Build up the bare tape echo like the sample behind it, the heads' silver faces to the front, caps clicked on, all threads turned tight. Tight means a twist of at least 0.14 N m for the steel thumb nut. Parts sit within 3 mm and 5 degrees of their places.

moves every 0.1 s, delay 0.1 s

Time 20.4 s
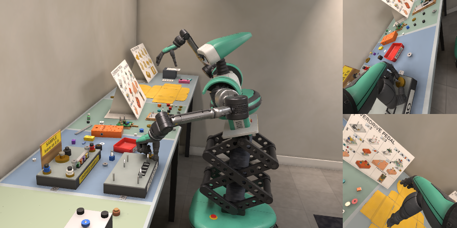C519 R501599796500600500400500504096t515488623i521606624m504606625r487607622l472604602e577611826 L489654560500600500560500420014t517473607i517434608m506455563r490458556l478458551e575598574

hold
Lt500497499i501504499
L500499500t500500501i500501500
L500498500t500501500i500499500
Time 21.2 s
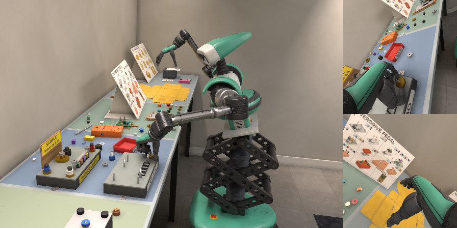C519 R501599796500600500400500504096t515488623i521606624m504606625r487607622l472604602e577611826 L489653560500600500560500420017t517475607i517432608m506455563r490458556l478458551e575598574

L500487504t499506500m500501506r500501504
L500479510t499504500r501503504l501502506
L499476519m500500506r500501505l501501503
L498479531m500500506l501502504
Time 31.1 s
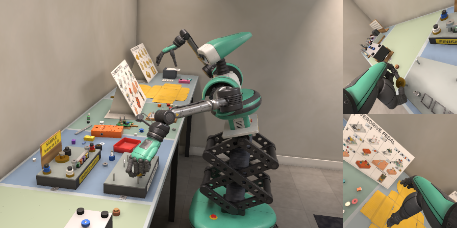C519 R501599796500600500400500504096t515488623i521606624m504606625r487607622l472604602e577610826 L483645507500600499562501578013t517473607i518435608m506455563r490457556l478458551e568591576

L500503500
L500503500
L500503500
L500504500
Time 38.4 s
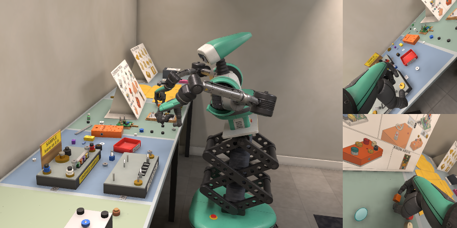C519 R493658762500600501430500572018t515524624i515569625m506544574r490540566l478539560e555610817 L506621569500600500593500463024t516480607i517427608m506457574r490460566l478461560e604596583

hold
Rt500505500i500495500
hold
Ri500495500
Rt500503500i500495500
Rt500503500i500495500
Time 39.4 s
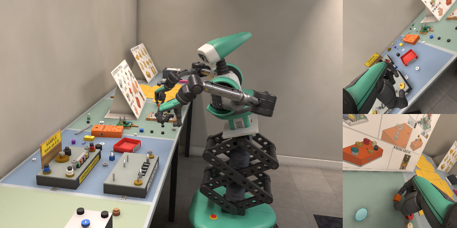C519 R493658762500600501430500572008t515529624i515562626m506544574r490540566l478539560e555610817 L506621569500600500593500463024t516480607i517427608m506457574r490460566l478461560e604596583

Rt501515496i502487496
R500494500m500500497r500500497
R500485500m500500497r500500497l501500498
R500473500t502514496i502487496m500500497l501500498e500487500
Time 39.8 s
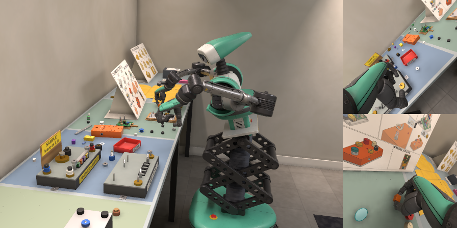C519 R493657762501600501430500572007t515530624i516560625m506544572r490540563l479539557e555610817 L506621569500600500593500463024t516480607i517427608m506457574r490460566l478461560e604596583

R500461500m500500497r500500497l501500498e500482500
R500452499m500500497r500500497l500500498e500474498 Le500496501
R500447499e502463497
R499450500m500500497r500501497l500500498e504461496
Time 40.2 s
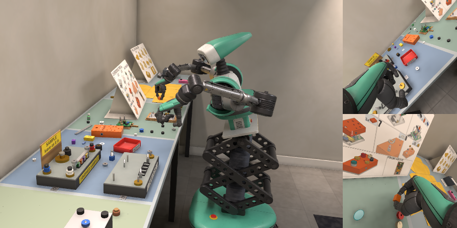C519 R493644762500600501430500571007t515530624i516560625m506544568r491540560l479539554e555603817 L506621569500600500593500463024t516480607i517427608m506457574r490460566l478461560e604596583

R500459500e506466497
R500473500m500500497l500501498e506477497
R500487500499499500500
R500497500m500501498r499501499
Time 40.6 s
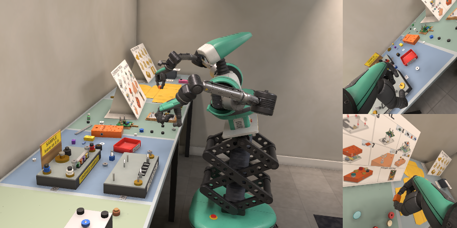C519 R493627762500600501430500572007t515530624i516560625m506544565r491541557l479540552e556590815 L506621569500600500593500463024t516480607i517427608m506457574r490460566l478461560e604595583

R500501500500500500500
Rm500501499r499501499l500501499
hold
hold
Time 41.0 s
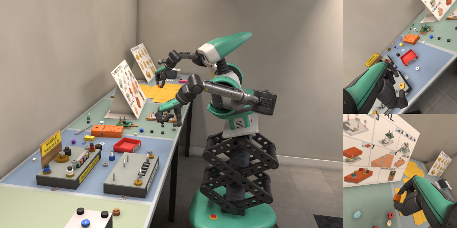C519 R493626762500600500430500571007t515530624i516560625m506545563r490541556l479541551e557589815 L506621569500600500593500463024t516480607i517427608m506457574r490460566l478461560e604595583

Rr500502500l500501500 B501504502
B504512506
L500501499 B507522511
B510532516
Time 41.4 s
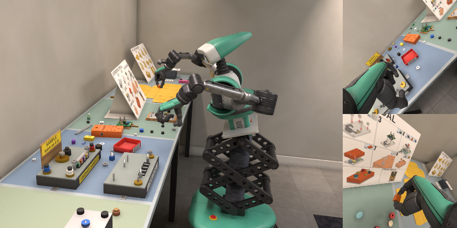C519 R491626759500600500429500571007t515530624i516560625m506545563r490543556l478542551e555589813 L507620567499600499593500464024t516480607i517427608m506457574r490460566l478461560e604595581

B512540521
B514548525
B515554528
B517561531
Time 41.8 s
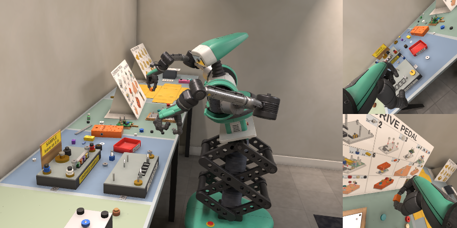C519 R479626736500600500425500566007t515530624i516560625m506545563r490543556l478542551e541589796 L506621545500600500595500469024t516480607i517427608m506457574r490460566l478461560e603595568

B518565534
B520569536
B520572537
B521574538
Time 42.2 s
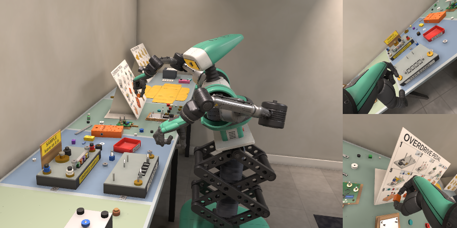C519 R463626699500600500419500559007t515530624i516560625m506545563r490543556l478542551e521589767 L508621512500600500598500479024t516480607i517427608m506457574r490460566l478461560e603595544

B520573538
B520571537
B519569535
B518565533
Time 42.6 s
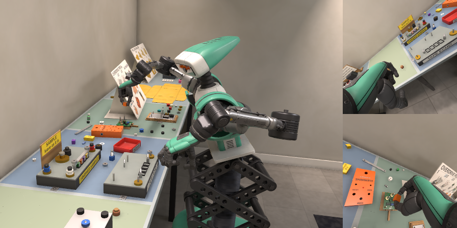C519 R450626657500600501413500550007t515530624i516560625m506545563r490543556l478542551e500589730 L515622475500600500599500489024t516480607i517427608m506457574r490460566l478461560e605595518

B517560531
B516554528
B514547524
B511539520
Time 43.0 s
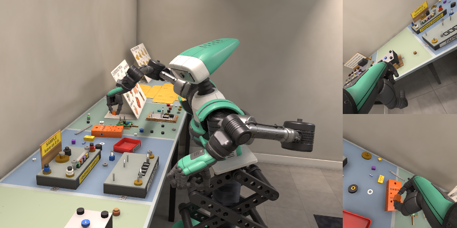C519 R443626622500600501410500543007t515530624i516560625m506545563r490543556l478542551e486589698 L522622446500600500600500497024t516480607i517427608m506457574r490460566l478461560e609595496

B509530516
B507521511
B504511506
hold
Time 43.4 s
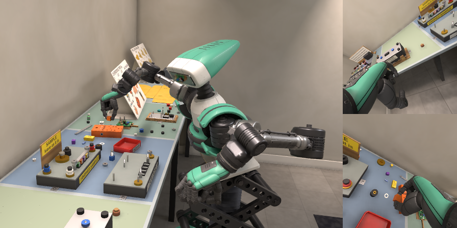C519 R440626605500600501408500539007t515530624i516560625m506545563r490543556l478542551e479589680 L527622433500600500600500501024t516480607i517427608m506457574r490460566l478461560e612595484

hold
hold
hold
hold
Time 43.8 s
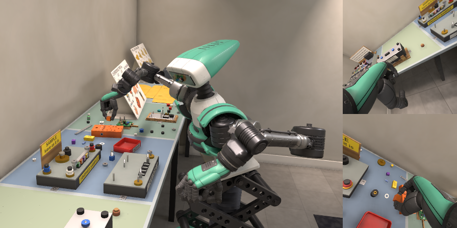C519 R440626606500600500408500539007t515530624i516560625m506545563r490543556l478542551e479589679 L527621433500600500600500501024t516480607i517427608m506457574r490460566l478461560e612595483

hold
hold
hold
R502492497500497500500
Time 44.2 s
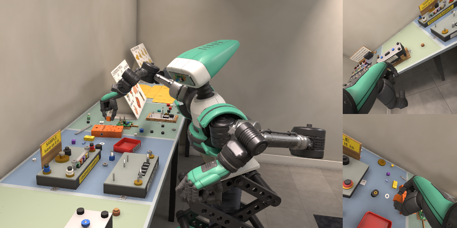C519 R440626605500600501408500539007t515530624i516560625m506545563r490543556l478542551e479589679 L527621433500600500600500501024t516480607i517427608m506457574r490460566l478461560e612595483

R505486492500494500500
R510484485500488500500
R514488478500481500500
R519492471500472500500
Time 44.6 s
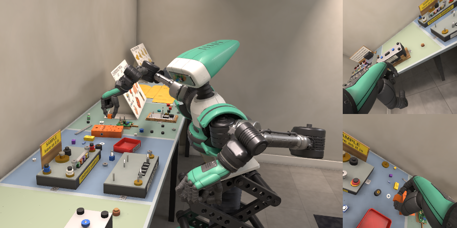C519 R443622601500600501404500528007t515530624i516560625m506545563r490543556l478542551e479588678 L527621433500600500600500501024t516480607i517427608m506457574r490460566l478461560e612595483

R521495466500465500500
R523498464500460500500e500501501
R522499465499458500500
R522500466499457500500
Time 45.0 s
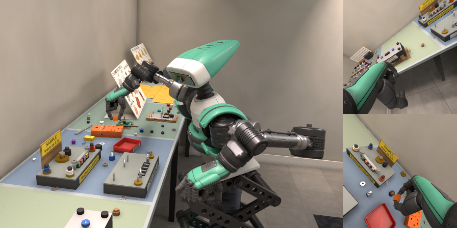C519 R451620587499600501402500480007t515530624i516560625m506545563r490543556l478542551e478588677 L527622433500600500600500501024t516480607i517427608m506457574r490460566l478461560e612595483

R521500468499457499500
R520500469500457499500
R519500469499457499500e493509492
R519500469499457500500
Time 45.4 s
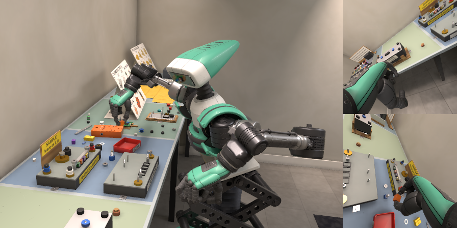C519 R459620575499600502430501429007t515530624i516560625m506545563r490543556l478542551e476591676 L527621433500600500600500501024t516480607i517427608m506457574r490460566l478461560e612595483

R518500470499457500500
R518501471499457499500
R518501471499457499500
R518500470499457499500
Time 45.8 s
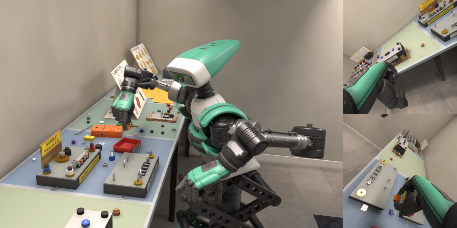C519 R466620562499600501482500402007t515530624i516560625m506545563r490543556l478542551e471595669 L527621433500600500600500501024t516480607i517427608m506457574r490460566l478461560e612595483

R519501470500457500500e486510459
R519503470500457500500
R520505469500457500500
R520508468500457500500
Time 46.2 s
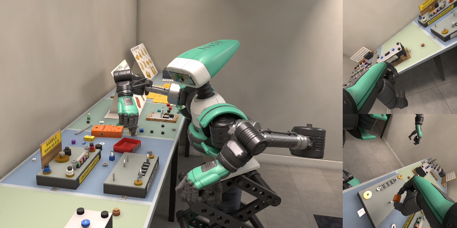C519 R473621550499600500540500408007t515530624i516560625m506545563r490543556l478542551e465600653 L527621433500600500600500501024t516480607i517427608m506457574r490460566l478461560e612595483

R520511468500457500500
R520516469499457500500e504509440
R519522471499459499500e509508443
R516528476500463500500e512506451
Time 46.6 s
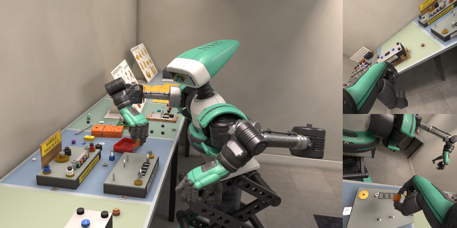C519 R481626537500600500585500447007t515530624i516560625m506545563r490543556l478542551e464605629 L527622433500600500600500501024t516480607i517427608m506457574r490460566l478461560e612595483

R512531481500469500500e512501461
R508530488500478500500e509497476
R504525494499487500500e504496488
R501516498499494501500e502495497
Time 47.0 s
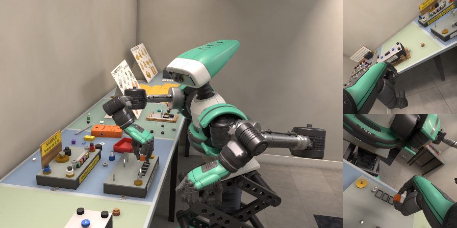C519 R485638530501600500598499482007t515530624i516560625m506545563r490543556l478542551e468606612 L527622433500600500600500501024t516480607i517427608m506457574r490460566l478461560e612595483

R500510500e500496500
Re500496501
hold
hold
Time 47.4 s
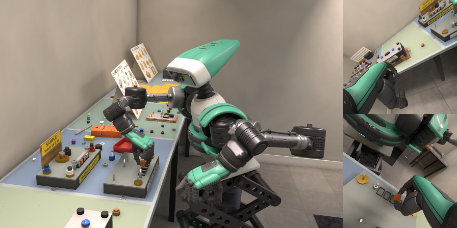C519 R485642530500600500599500486007t515530624i516560625m506545563r490543556l478542551e468604612 L527621433500600500600500501024t516480607i517427608m506457574r490460566l478461560e612595483

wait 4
R500500500
hold
hold
R501503500497500497500e498501506
R501506500493501495500
R501508501491501493500
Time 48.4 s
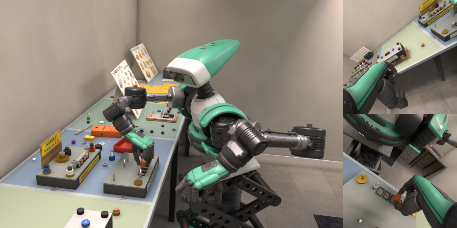C519 R486643530502600497599498485007t515530624i516560625m506545563r490543556l478542551e468604612 L527621433500600500600500501024t516480607i517427608m506457574r490460566l478461560e612595483

R501507501491501493500
R501506501
R500504500497500498500
R501503500
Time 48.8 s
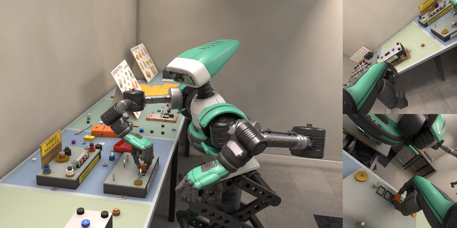C519 R486645530509599487598489484007t515530624i516560625m506545563r490543556l478542551e466610618 L527621433500600500600500501024t516480607i517427608m506457574r490460566l478461560e612595483

R500503500500500500500
R499502501
R498501502
R498500503
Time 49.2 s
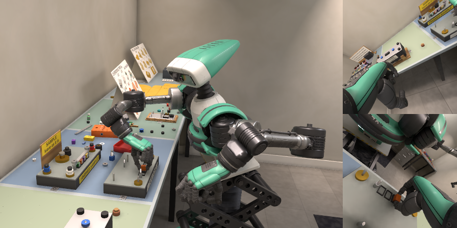C519 R486646530509599487598489485007t515531624i516560625m506545563r490543556l478542551e466610618 L527621433500600500600500501024t516480607i517427608m506457574r490460566l478461560e612595483

hold
R500500500504500503500
R501501499507500505500e503487489
R502502498509500506500e505481485
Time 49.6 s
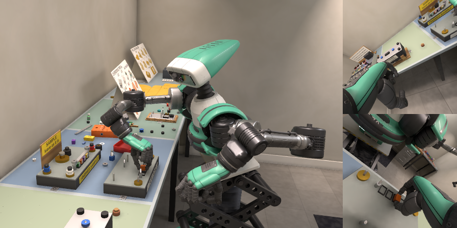C519 R486646530507599490598492485007t515531624i515561626m506545563r490543556l478542551e466610618 L527621433500600500600500501024t516480607i517427608m506457574r490460566l478461560e612595483

R502502497509500506500t503513496
R502502498506500504500
R501502499503500502500
hold
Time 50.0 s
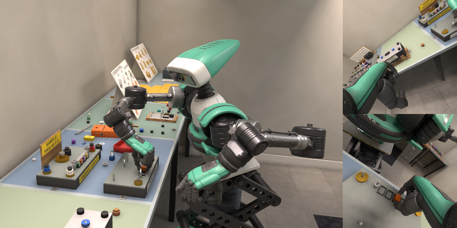C519 R486647530501600500599499484007t516531624i515561626m506545563r490543556l478542551e468604612 L527621433500600500600500501024t516480607i517427608m506457574r490460566l478461560e612595483

R500501500
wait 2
Rt501507498i501493498
R500500500t500501500i500500501
Rt500499500i500501500
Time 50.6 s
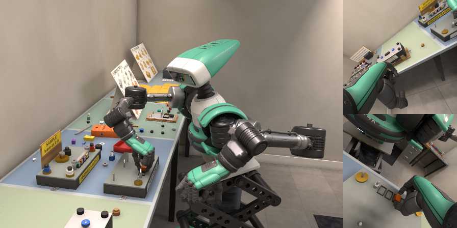C519 R486647530500600501599500484008t515530624i515561626m506545563r490543556l478542551e468604612 L527621433500600500600500501024t516480607i517427608m506457574r490460566l478461560e612595483

Rt500498500i500501500
Rt500498500i500502499
R500499500t500497500
R500491500t500495500i500507499m500498503r500498503l501498502
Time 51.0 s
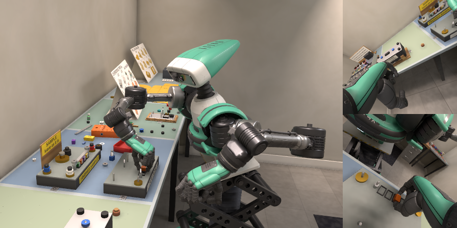C519 R486647530500600501599500484011t515528624i515563626m506545563r490543556l478542551e468604612 L527621433500600500600500501024t516480607i517427608m506457574r490460566l478461560e612595483

R500481500t500494500i500505500m500499504r500499503l500499503
R500474500t500498500m500499507r500498506l501498506
R500473500t500501500m500500506r500499504l500499504e502486499
R500482500m500501504
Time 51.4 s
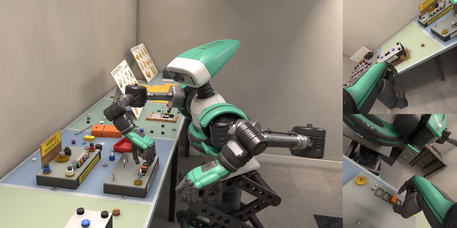C519 R486640530500600500599500484018t515524624i515569625m507544568r490541561l478540555e469602611 L527621433500600500600500501024t516480607i517427608m506457574r490460566l478461560e612595483

Rm500500502r500500502l500500502
Rm500500502r500500502
Rr500500502
Rm500500502r500500502l501500501
Rt500499500i500501500m500500502
Rt499491502i501511502m499500512
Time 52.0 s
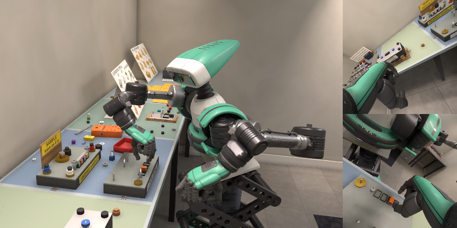C519 R486637529500600501599500484016t515525624i515569626m507544573r490541565l478540558e469599611 L527621433500600500600500501024t516480607i517427608m506457574r490460566l478461560e612595483

Rt499478502i503524502m498513535l500500501
Rt500468500i504528500m498541548r500499501
Rt501471497i505523497m499554540
Ri506515497m502548519
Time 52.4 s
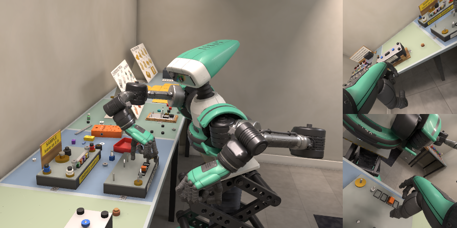C519 R486637529500600501599500484065t515500626i519595627m504565616r490541566l478540559e469599611 L527621433500600500600500501024t516480607i517427608m506457574r490460566l478461560e612595483

Rt500492498m502529503
Rm502513499
hold
hold
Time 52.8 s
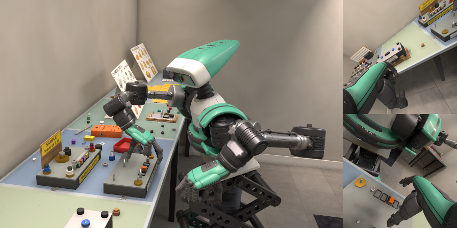C519 R486637529500600501599500484096t515488623i524605624m506605625r490540566l478540559e469599611 L527621433500600500600500501024t516480607i517427608m506457574r490460566l478461560e612595483

R498491502500502500500t500501500i500497501m500499500
R494483504500504500500t500506501i500490501m500493500e499488507
R485479509500507500500t500511501i500485501m500488500e498483514
R476482514500512500500t500516501i500488500m500488500
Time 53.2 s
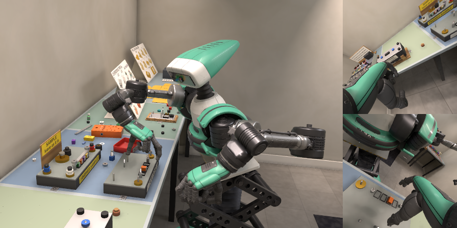C519 R485633530500600501598500481094t515491624i524599626m507602625r490540566l478540559e469597612 L527622433500600500600500501024t516480607i517427608m506457574r490460566l478461560e612595483

R464486521500518500500t500513501i500489500m500488500
R455492527500523500500t500512500i500489500m500488500
R446496532500529500500t500513500i500488500m500488500
R441498535500534500500t500512500i500489500m500488500e494497553
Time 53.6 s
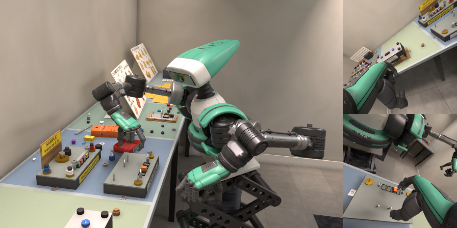C519 R470628539500600500590500456062t515508625i524583626m507586625r490540566l478540559e466594624 L527622433500600500600500501024t516480607i517427608m506457574r490460566l478461560e612595483

R439499536500538500500t500511500i500488500m500488500e497496551
R438499537500540500500t500509500i500495500m500489500e501496549
R438500536500542500500t500502500i500495500m500495500e504496545
R439500536500542501500t500503500m500496500
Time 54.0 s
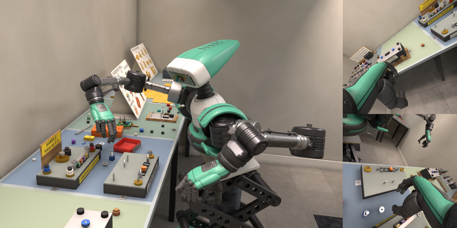C519 R445628554501600500555499416036t515521625i524572626m507572625r490540566l478540559e465593644 L527621433500600500600500501024t516480607i517427608m506457574r490460566l478461560e612595483

R440500536501542501500
R439499536501542501500t500509498i500495499m500495499r500500498l501500499
R439499535500542501500t500502500i500499500m500499500r500501500l500499500e508492522
R438501535500542501500i500501500m500501500r500500501e506491514
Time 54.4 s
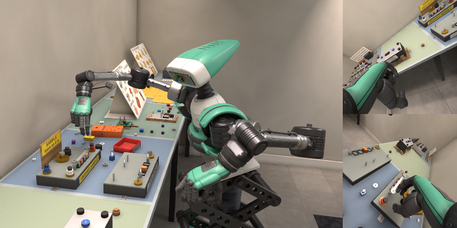C519 R421628569501600500499500400028t515525624i524568625m507568625r490540565l479540559e468592658 L527621433500600500600500501024t516480607i517427608m506457574r490460566l478461560e612595483

R438502536500540501500r500500501e504491507
R438504536501539501500i500501500
R441509534501535501500
R447516530501531501500
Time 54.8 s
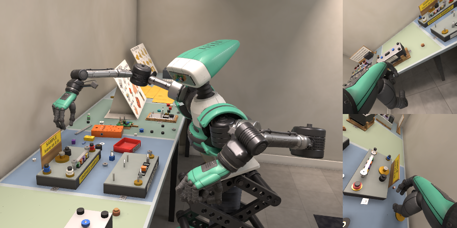C519 R397629584501600499447500415031t515524625i524570625m507570625r490540566l478539559e470589662 L527621433500600500600500501024t516480607i517427608m506457574r490460566l478461560e612595483

R457524524501525501500
R468529518501520501500
R480528510501513501500e498506494
R490524505500507501500
